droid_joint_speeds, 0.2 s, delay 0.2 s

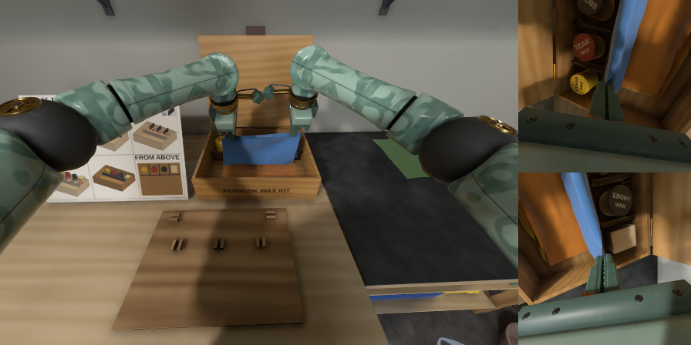R joints 107 12 -78 57 101 -103 -15, 724 -105 150, 37 0 -93, 93 1 37, 2. L joints 112 11 -92 57 108 -94 -14, 722 86 140, 38 0 -93, -93 -1 -38, 2. Torso joints 199. Base. Head 0 42. Camera 215 0 437, 74 0 -67, 0 -100 0

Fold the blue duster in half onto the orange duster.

[-0.07, 0.14, -0.05, 0.35, 0.05, -0.05, 0.24, 1.00, -0.02, 0.13, -0.04, 0.35, 0.01, -0.02, 0.23, 1.00, 0.000, 0.000, 0.000, 0.00, 0.00, 0.00]
